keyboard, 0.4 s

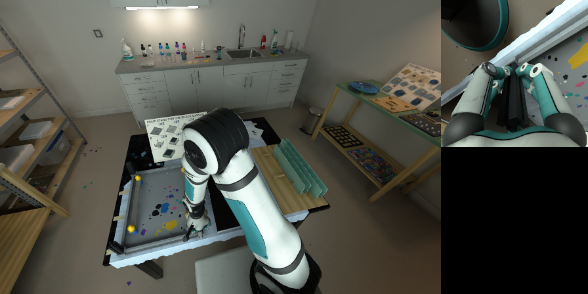R -100 847 313, 0 100 -3, -25 3 97, 20, tips 0 -18 146, 16 -6 146, 11 15 146, -11 14 146, -17 -6 146. Base. Camera 914, 0 70 72, 100 0 0

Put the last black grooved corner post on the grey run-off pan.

> f5 x15
